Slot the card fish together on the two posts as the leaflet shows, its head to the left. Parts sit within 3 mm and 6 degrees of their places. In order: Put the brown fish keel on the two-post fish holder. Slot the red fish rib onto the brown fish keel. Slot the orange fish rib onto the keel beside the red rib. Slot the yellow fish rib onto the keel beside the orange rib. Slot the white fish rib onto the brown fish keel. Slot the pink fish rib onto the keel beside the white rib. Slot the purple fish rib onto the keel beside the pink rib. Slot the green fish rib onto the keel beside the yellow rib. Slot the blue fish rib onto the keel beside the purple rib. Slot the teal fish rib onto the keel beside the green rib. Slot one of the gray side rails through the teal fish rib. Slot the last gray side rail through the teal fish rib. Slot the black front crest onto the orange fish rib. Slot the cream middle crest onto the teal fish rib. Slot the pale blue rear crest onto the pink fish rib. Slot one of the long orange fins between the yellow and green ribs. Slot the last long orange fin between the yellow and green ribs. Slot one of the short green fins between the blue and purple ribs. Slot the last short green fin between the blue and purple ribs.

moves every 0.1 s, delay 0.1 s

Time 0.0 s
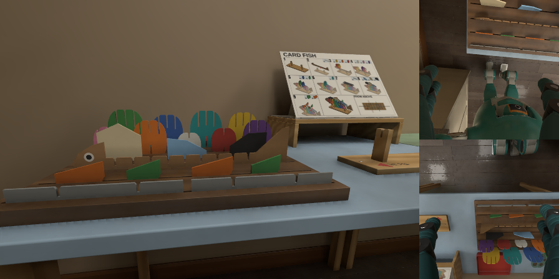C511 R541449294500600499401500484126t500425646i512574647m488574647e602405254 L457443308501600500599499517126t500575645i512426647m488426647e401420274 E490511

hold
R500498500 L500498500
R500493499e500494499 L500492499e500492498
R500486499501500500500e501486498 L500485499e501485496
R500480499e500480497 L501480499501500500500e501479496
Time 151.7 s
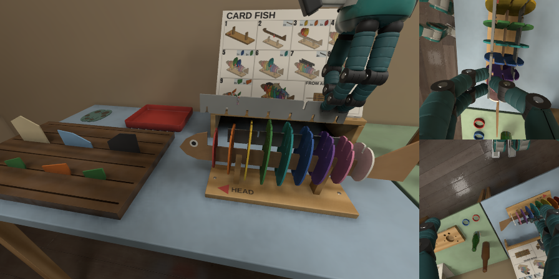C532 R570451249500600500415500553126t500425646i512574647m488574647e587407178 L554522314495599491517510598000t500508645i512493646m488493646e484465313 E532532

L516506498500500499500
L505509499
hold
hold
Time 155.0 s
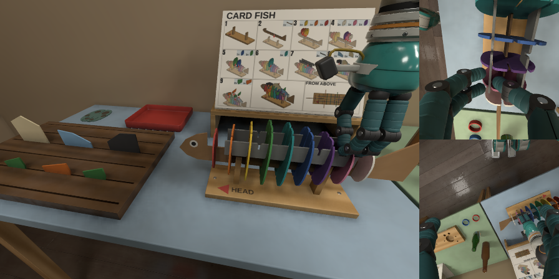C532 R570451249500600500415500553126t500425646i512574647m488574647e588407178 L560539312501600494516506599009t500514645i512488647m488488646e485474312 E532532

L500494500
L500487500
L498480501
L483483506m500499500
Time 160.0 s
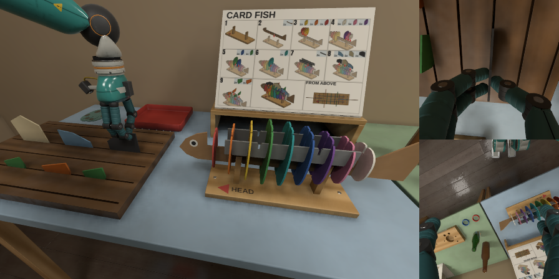C532 R570451249500600500415500553126t500425646i512574647m488574647e588407178 L447556352499600494517506598000t500509645i512493647m488493646e395467312 E532532

L500470500
L500459499t500486493
L502452499m500510495
L506449498
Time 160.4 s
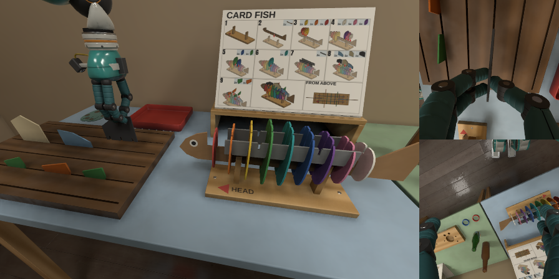C532 R570451249500600500415500553126t500425646i512574647m488574647e588407178 L448542352499600495517505598000t500508645i512493647m488493646e393462310 E532532

L515453495
L528460490
L539469487e519494512
L544477485
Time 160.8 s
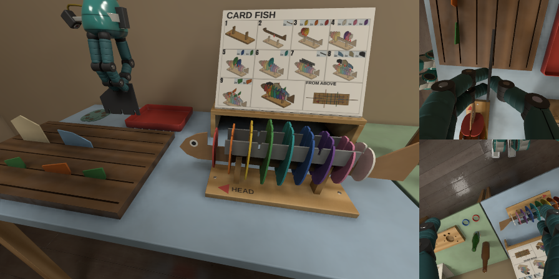C532 R570451249500600500415500553126t500425646i512574647m488574647e588407178 L457522348499600495517505598000t500508645i512493647m488493646e394456310 E532532

L547482483
L548487482
L549490483
L550493483
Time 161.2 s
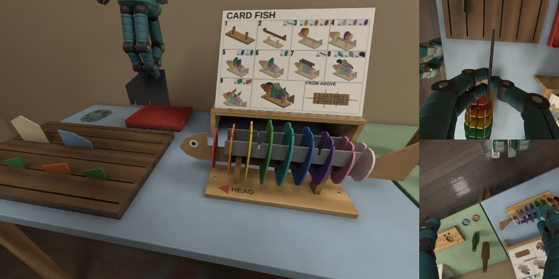C532 R570451249500600500415500553126t500425646i512574647m488574647e588407178 L480515340499600495517506598000t500508645i512493647m488493646e410456319 E532532

L550495482
L550497482e543500512
L550499482
L550500482
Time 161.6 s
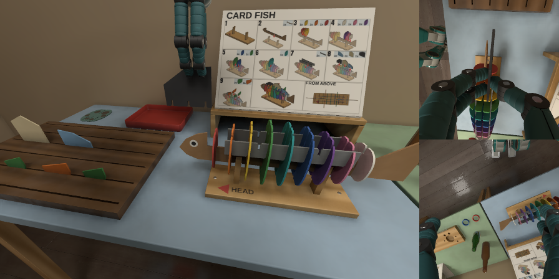C532 R570451249500600500415500553126t500425646i512574647m488574647e588407178 L500513333499600494517506598000t500508645i512493647m488493646e424457323 E532532

L544501484
L535502488
L522504492501500499500
L510508496
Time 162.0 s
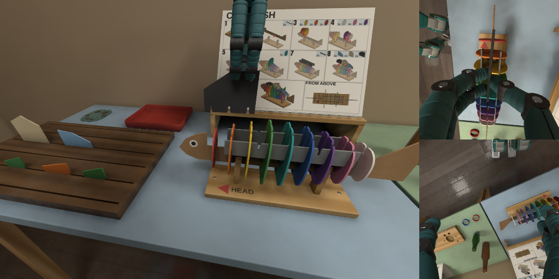C532 R570451249500600500415500553126t500425646i512574647m488574647e588407178 L518514326499600495517505598000t500508645i512493647m488493646e444458325 E532532

L502508499
hold
hold
hold
L501505499499499502500
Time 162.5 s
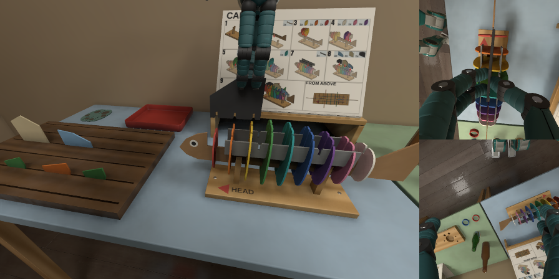C532 R570451249500600500415500553126t500425646i512574647m488574647e588407178 L519516326500600495517505598000t500508645i512493647m488493646e444460325 E532532

L501510499499498503500
L500513499499499502500
L500514500
L500517500
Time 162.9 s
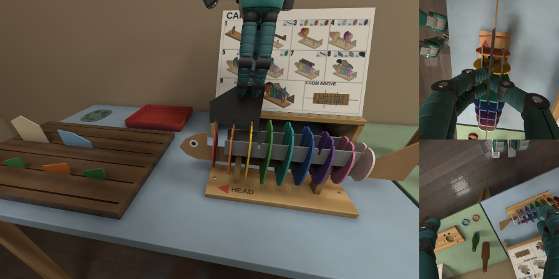C532 R570451249500600500415500553126t500425646i512574647m488574647e588407178 L519520325497600494515507599000t500508645i512493647m488493646e446461325 E532532

L500519500
L500517500
L500514500
L500512500
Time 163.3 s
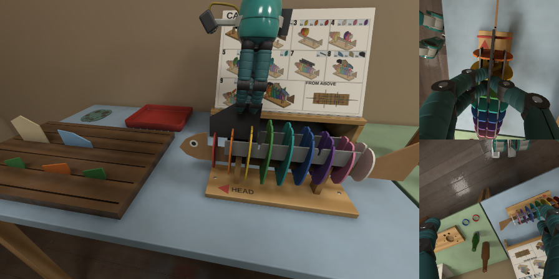C532 R570451249500600500415500553126t500425646i512574647m488574647e588407178 L519528325497600494515507599000t500508645i512493647m488493646e446466325 E532532

L500509500
L500505500
hold
hold
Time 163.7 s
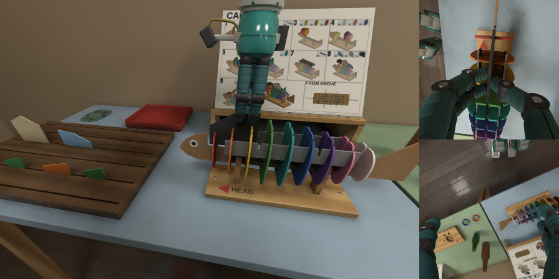C532 R570451249500600500415500553126t500425646i512574647m488574647e588407178 L519531325497600494515507599000t500508645i512493647m488493646e446467326 E532532

hold
Lt500493497i500506497m500505498
Lt500499500i500501500m500501500
Lt500502500i500498500m500499500
Lt500503500i500497500m500497500
Lt500504499i500496499m500496499
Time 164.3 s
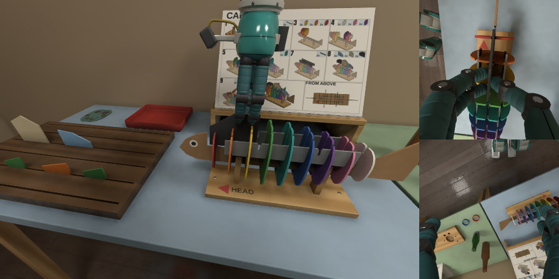C532 R570451249500600500415500553126t500425646i512574647m488574647e588407178 L519531325497600494515507599001t500510646i512491647m488491647e446467326 E532532

Li500497500
Lt500502500i500496500m500498500
Lt500501500i500498500
Lt500501501m500499501
L500499501
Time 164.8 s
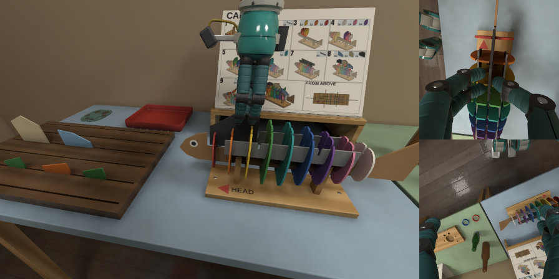C532 R570451249500600500415500553126t500425646i512574647m488574647e588407178 L519531325497600494515507599009t500513645i512487647m488488646e446467326 E532532

L500498501
L500496500
L500490499
L500482500
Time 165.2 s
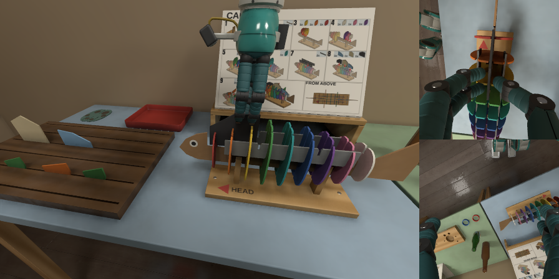C532 R570451249500600500415500553126t500425646i512574647m488574647e588407178 L519530325497600494515507599010t500514646i512487647m488487647e446466326 E532532

L490481503
L472488507
L458496511
L452499513
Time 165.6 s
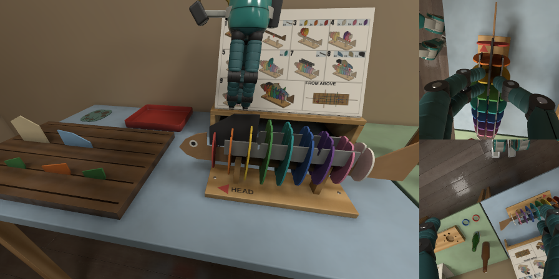C532 R570451249500600500415500553126t500425646i512574647m488574647e588407178 L511524328497600494515506599010t500514646i512487647m488487647e435463325 E532532

L450500513
L450500513
L450500513
L450501513e458490484
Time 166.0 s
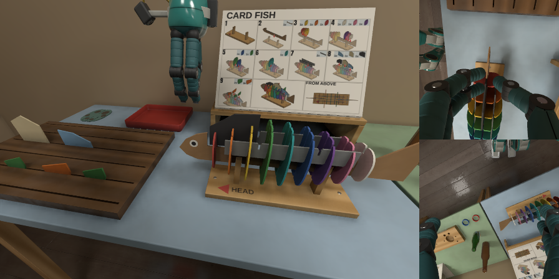C532 R570451249500600500415500553126t500425646i512574647m488574647e588407178 L492523333497600494515506599010t500514646i512487647m488487647e420461323 E532532

L450501513500501500500
L450501513
L450502513
L450503513
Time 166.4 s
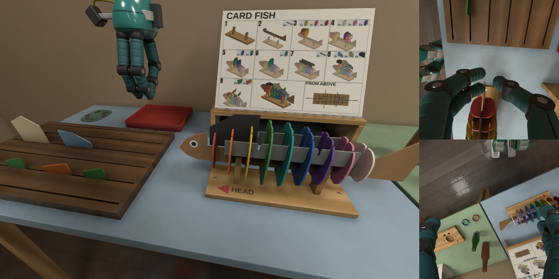C532 R570451249500600500415500553126t500425646i512574647m488574647e588407178 L467524339497600494516506598010t500514646i512487647m488487647e398456313 E532532

L450503513500500500500
R500500500 L450503513
L450503513
L450503514500500500500
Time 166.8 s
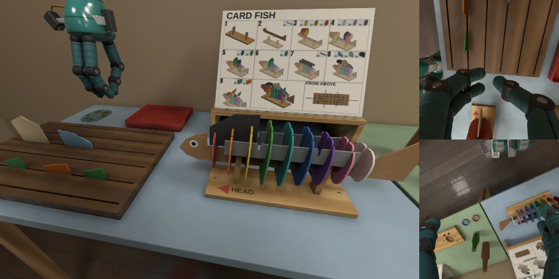C532 R570451249500600500415500553126t500425646i512574647m488574647e588407178 L447525345498600494516506598010t500514646i512487647m488487647e389453305 E532532

L450503514
L450504513
L450504513
L450504513
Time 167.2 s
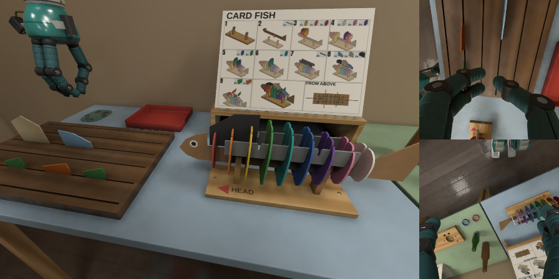C532 R570451249500600500415500553126t500425646i512574647m488574647e588407178 L422527351498600494516507598010t500514646i512487647m488487647e381449296 E532532

L450504513500500499500
L450504514
L450504514501500500500
L451504513
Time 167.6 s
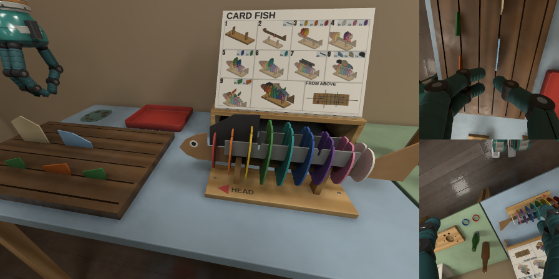C532 R570451249500600500415500553126t500425646i512574647m488574647e588407178 L400529357499600493517507598010t500514646i512487647m488487647e379449293 E532532

L450504513
L450504514
L454512513
L462524510
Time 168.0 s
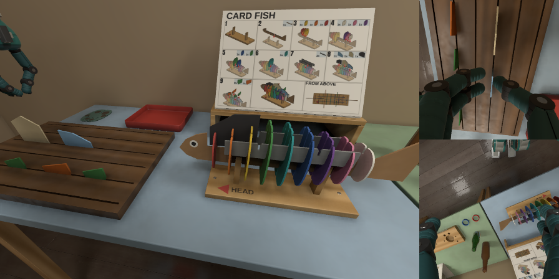C532 R570451249500600500415500553126t500425646i512574647m488574647e588407178 L380530363499600494517506598010t500514646i512487647m488487647e379451294 E532532

Re500500501 L474530507e508517514
L488530503
L498523501
L500517499
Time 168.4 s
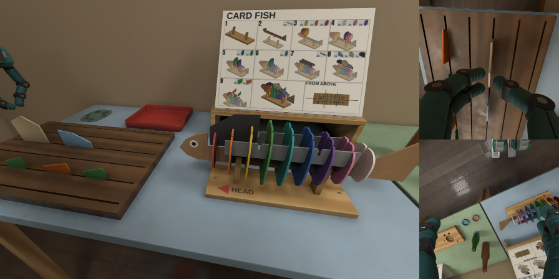C532 R570451249500600500415500553126t500425646i512574647m488574647e588407178 L368542366499600494517506598010t500514646i512487647m488487647e382459300 E532532

L500509500
hold
hold
L500500500
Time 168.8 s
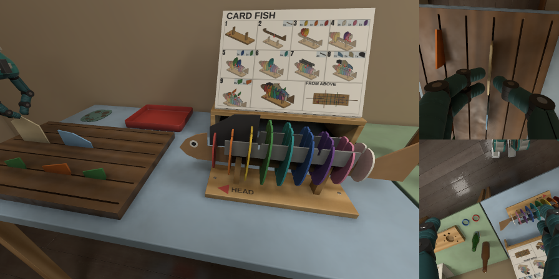C532 R570451249500600500415500553126t500425646i512574647m488574647e588407178 L368547366499600494517506598010t500514646i512487647m488487647e382461301 E532532

hold
L500504500
L500510499500501499500
L500513499
L500511499
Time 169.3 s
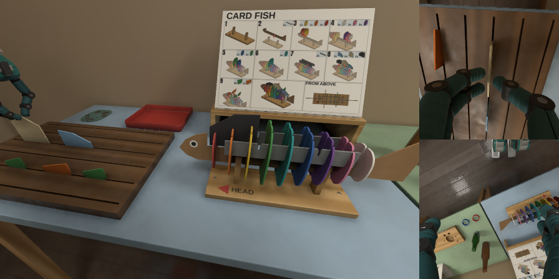C532 R570451249500600500415500553126t500425646i512574647m488574647e588407178 L368549365499600494518506598010t500514646i512487647m488487647e383463301 E532532

L500506500
hold
L500501500
hold
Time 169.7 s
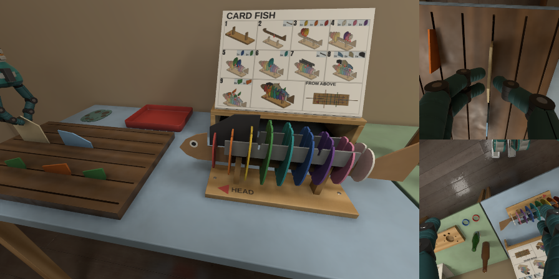C532 R570451249500600500415500553126t500425646i512574647m488574647e588407178 L368552365499600494518506598010t500514646i512487647m488487647e383464302 E532532

hold
Lt500494500i500505500m500505500
hold
Lt500494500i500505500m500505500
Lt500495500i500505500m500505500
Lt500497498i500502499m500502499
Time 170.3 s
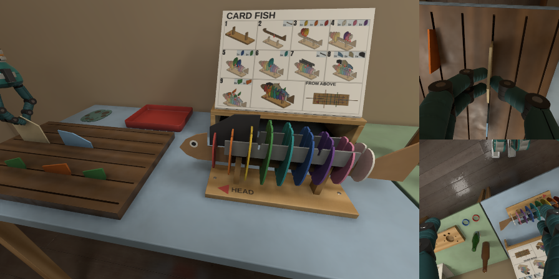C532 R570451249500600500415500553126t500425646i512574647m488574647e588407178 L368552365499600494518506598000t500509646i512491647m488491647e383464302 E532532

Lt500491496i500506497m500506497
L500494500t500486492i500510494m500510494
L500483500t500485492i500511495m500511495
L500469500i500511495m500511495
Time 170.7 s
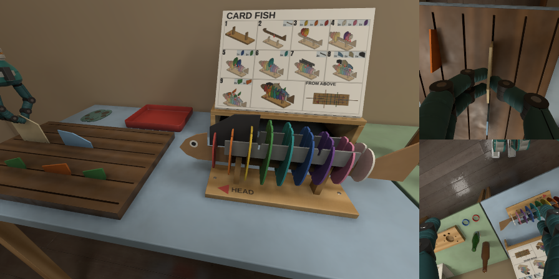C532 R570451249500600500415500553126t500425646i512574647m488574647e588407178 L368550365499600494518506598000t500507645i512492646m488492646e383463301 E532532

L500457500
L500449500
L500446500500500500500
L505447499
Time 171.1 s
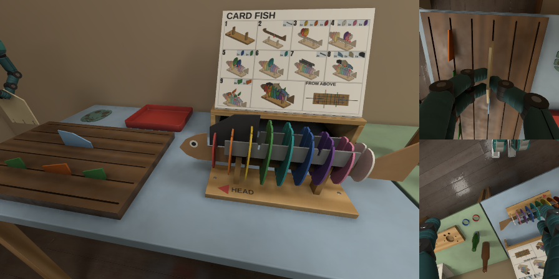C532 R570451249500600500415500553126t500425646i512574647m488574647e588407178 L368530365499600495517505598000t500507645i512492646m488492646e381455298 E532532

L514450497
L527460493
L541474490
L549485488
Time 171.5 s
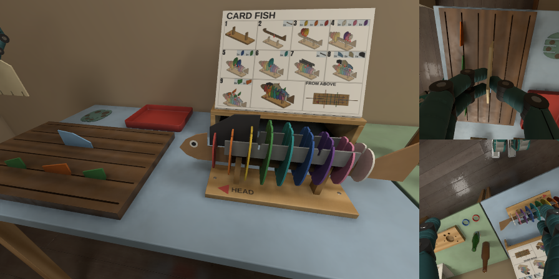C532 R570451249500600500415500553126t500425646i512574647m488574647e588407178 L380510363499600495517505598000t500507645i512492646m488492646e378446291 E532532

L552491487
L553493487
L553494486
L553494486
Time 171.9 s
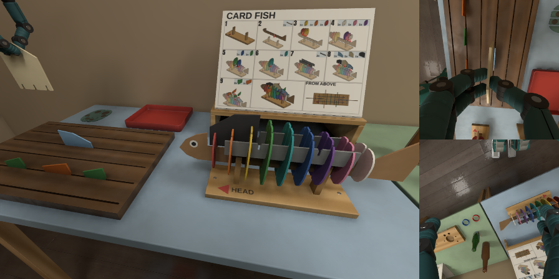C532 R570451249500600500415500553126t500425646i512574647m488574647e588407178 L400506357499600495517505598000t500507645i512492646m488492646e377444289 E532532

L553493487
L553493487
L553494487
L553493487
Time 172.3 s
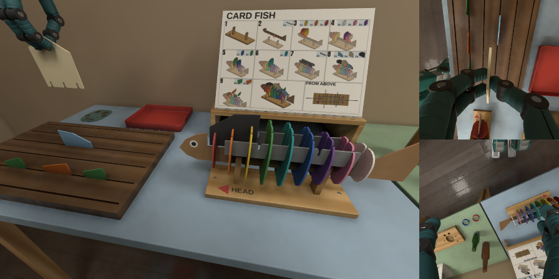C532 R570451249500600500415500553126t500425646i512574647m488574647e588407178 L427503351499600495517505598000t500507645i512492646m488492646e381446295 E532532

L553494487e516504521
L553494487
L553494486500500500500
L552496486
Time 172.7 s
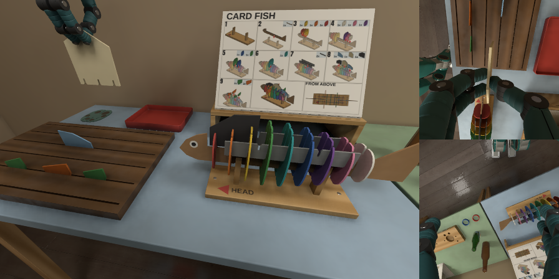C532 R570451249500600500415500553126t500425646i512574647m488574647e587408178 L450501344499600495517505598000t500507645i512492646m488492646e390449305 E532532

L552496487
L553497487
L553497487
L553497487e540501521
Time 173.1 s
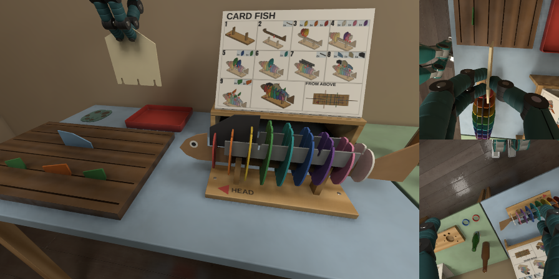C532 R570451249500600500415500553126t500425646i512574647m488574647e587407178 L474499338499600495517505598000t500507645i512492646m488492646e405452315 E532532

L554498487
L554499487
L553498487
L552499486
